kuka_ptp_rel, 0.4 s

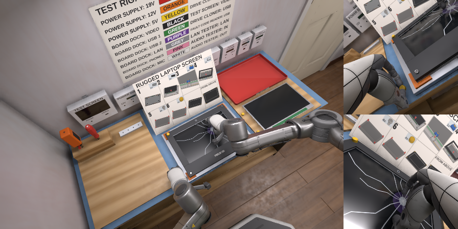R joints 57 27 -68 99 25 -85 82, 676 -7 831, 2 0 -100, 100 -4 2, 34, tips 14 16 125, 16 85 127, 7 47 80, -11 43 71. L joints 32 62 -59 129 21 -74 76, 554 248 807, 0 -1 -100, -100 0 0, 2, tips 18 -38 122, 19 -63 124, 7 -49 67, -11 -47 60. Torso joints 679. Base. Camera 335 300 1726, 51 -17 -85, -46 -88 -10

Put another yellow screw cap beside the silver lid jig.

R: GRIP(38.8)
L: GRIP(4.6)
L: SET_thumb({thumb_x -0.2, thumb_y 2.0, thumb_z -0.5})
L: SET_index({index_x -0.2, index_y -3.1, index_z 0.6})
